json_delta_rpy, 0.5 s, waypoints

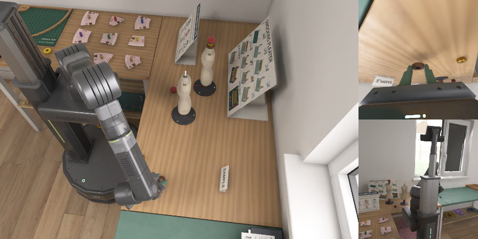R 438 -350 39, 36 53 -77, -83 56 0, 31. Base. Camera 541 -737 1096, -5 54 -84, 99 11 1

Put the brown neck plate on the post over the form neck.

{"arm": {"position": {"x": 28.6, "y": 139.7, "z": 131.9}, "rotation": {"roll": 1.8, "pitch": -1.3, "yaw": 8.4}, "grip": 0.19}, "base": {"forward": 0.0, "left": -0.1, "turn_left": 0.0}}
